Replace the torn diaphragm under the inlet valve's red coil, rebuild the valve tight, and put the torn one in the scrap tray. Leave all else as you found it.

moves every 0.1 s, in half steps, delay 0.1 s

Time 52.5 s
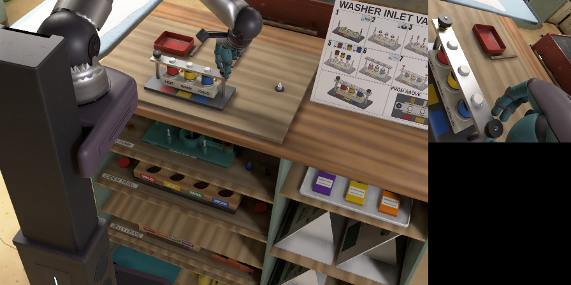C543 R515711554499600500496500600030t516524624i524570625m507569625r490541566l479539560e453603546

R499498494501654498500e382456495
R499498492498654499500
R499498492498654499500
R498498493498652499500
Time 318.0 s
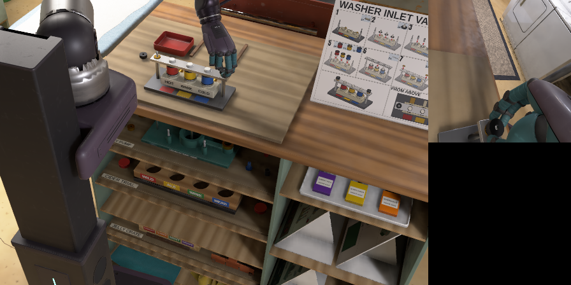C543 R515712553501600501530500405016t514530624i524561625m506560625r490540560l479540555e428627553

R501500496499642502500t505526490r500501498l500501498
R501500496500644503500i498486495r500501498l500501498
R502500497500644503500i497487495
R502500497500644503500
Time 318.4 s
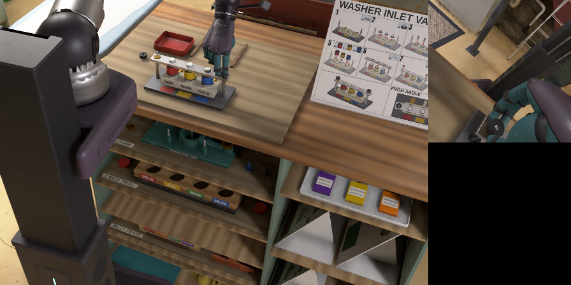C543 R515712554501600500456501410015t513530624i525560625m506560624r490541557l479540552e448629553

R502500497500644503500t506526490r499501499l500501499e609468470
R502500497502644501500
R502500497502644501500
R502500497502644501500r500502499
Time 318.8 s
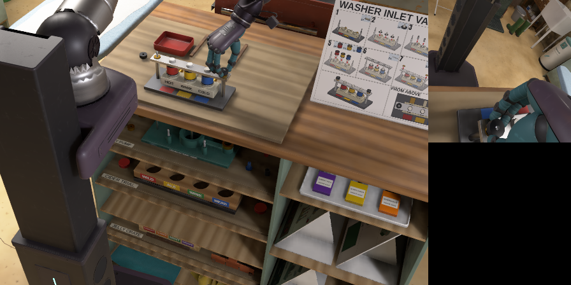C543 R515712554501600499406501467015t513530624i523560625m506560625r490541556l478541551e462624549

R502500497502644501500
R501500496502646501500
R502500494503646500500
R502500494501636498500
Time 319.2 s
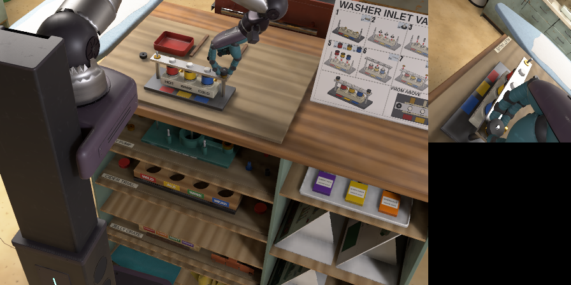C543 R515712554500600500409500542015t514530624i523561625m506560625r490543556l478542551e465616546

R502500494500608500500
R502500494500580500500
R500500493500562500500
R499500494500554500500
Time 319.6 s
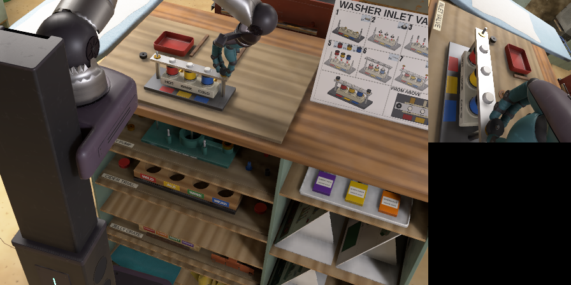C543 R515712554500600500447500585015t514530623i523561625m506560625r490543556l478542551e462610545

R499500494498550499500
R499500494498560499500
R501500496500586497500e448472504
R501500496500612497500
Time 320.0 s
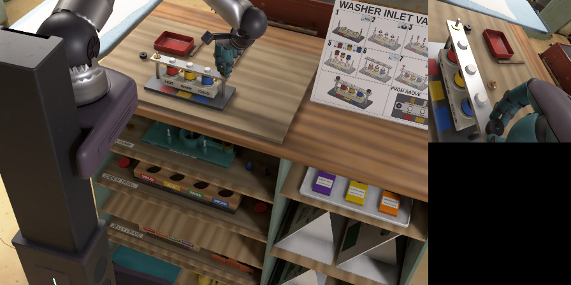C543 R515712554499600500469500595015t515530624i523561625m506560625r490543556l478542551e460607545

R501500496500630497500t505524491m500489495
R499500494500640500500e396460500
R499500494500642500500t504526490i498485494
R499500494500644500500m499489495
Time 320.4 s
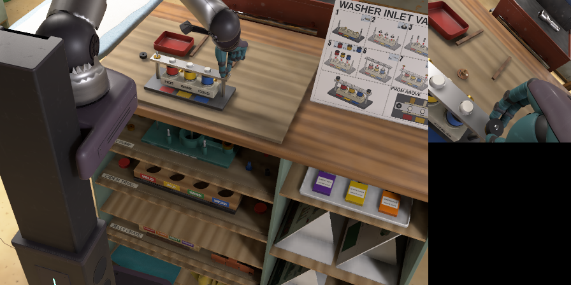C543 R515712554500600500542500591016t516530624i523561625m506559624r490543556l478542551e444600545

R499500494500644500500
R499498494500644497500
R498498496500644497500
R498498496498638499500
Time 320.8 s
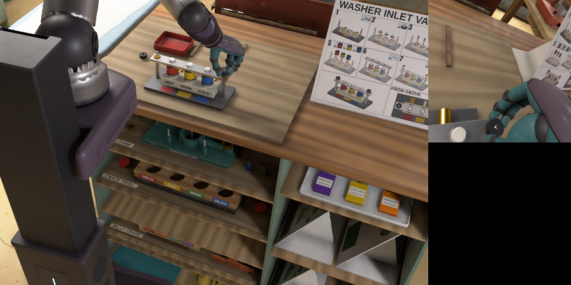C543 R515712553500600500593500536015t515529624i524560625m506558624r490543556l478542551e435592541

R498498496498624499500e529480487
R498498496499600502500
R498498496499564502500
hold
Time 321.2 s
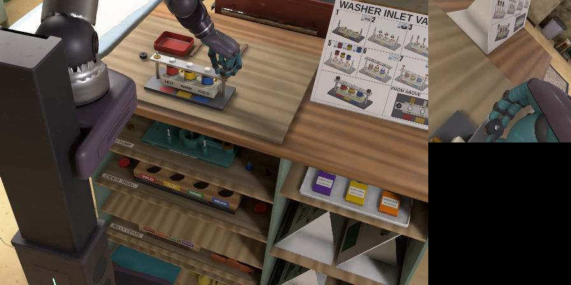C543 R515712553500600500597500477015t514530624i524560625m506559624r490543556l478542551e438589540

Rt506521493i497489496m500493497
hold
R500500497t506524491i497488495m500491496
Rt506526490i497486494m500489495
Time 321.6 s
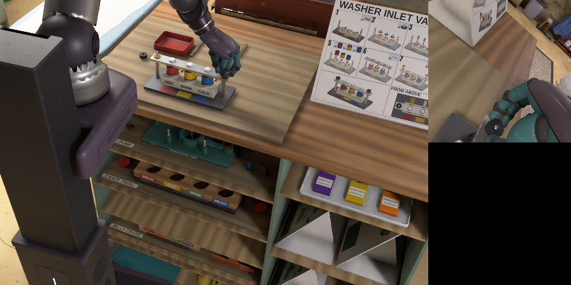C543 R515712553500600500593500464015t515530624i524561625m506559625r490543556l478542551e440589539

Rt503516495i498491497m500493497
Rt500503500i500498500m500499500
Rt500498500i500502500m499502500
Rt500496500i500504500m500504500
Rt500496500i500504500m500504500
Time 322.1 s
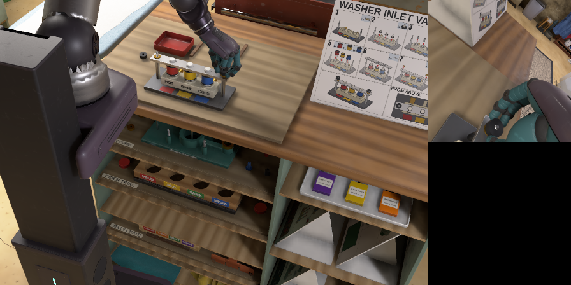C543 R515712553500600500593500464020t515527624i524563625m506562625r490543556l478542551e440589540

Rm500503500
Rt500499500i500502500m500504500r500499501l500499501
Rr500499502
R501486498t500497500i499505500m500506500r500498506l501498505
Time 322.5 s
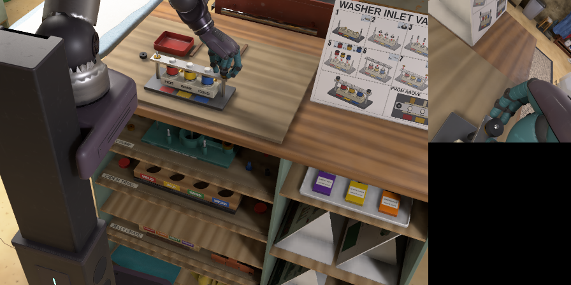C543 R515712553500600500593500464026t515525624i524566625m506566625r490542556l478541551e440589540

R501456498r500499504l501499504
R496434502500492500500m500504500l501498504
R479436515500472500500r500498503l500500504
R458458534500448500500i500501500r500498503
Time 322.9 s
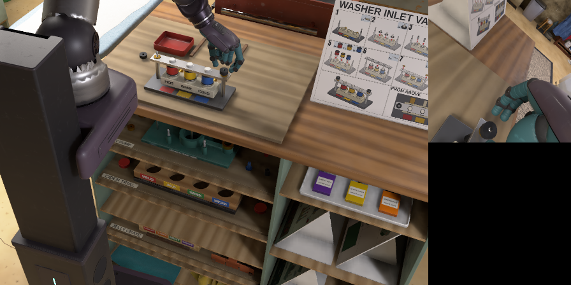C543 R515706554500600500594500466034t514522624i524571625m506571625r490541561l479539556e439586537

R431488556500426500500r500499503
R409508577500410500500r500500502l501500501
R393520588500400500500
R385526592500396500500r500501501
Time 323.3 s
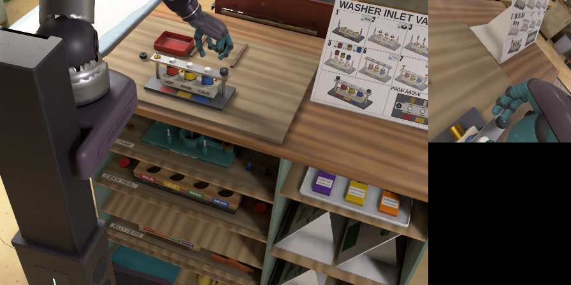C543 R504703563500600500600500504035t514522624i524571625m506571625r490539564l479539559e431581533

R384526591500396500500r500501501
R391526584502402501500r500501501
R409524570502418501500e435544514
R423526560502428501500
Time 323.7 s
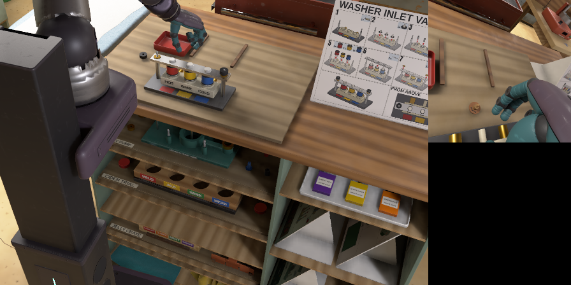C543 R486708577500600499583500556035t514522624i524571625m506571625r490540566l479539559e418586535

R427532558502430501500
R424540563502424501500
R412552572502412501500e469574532
R405560579502404501500e481580536
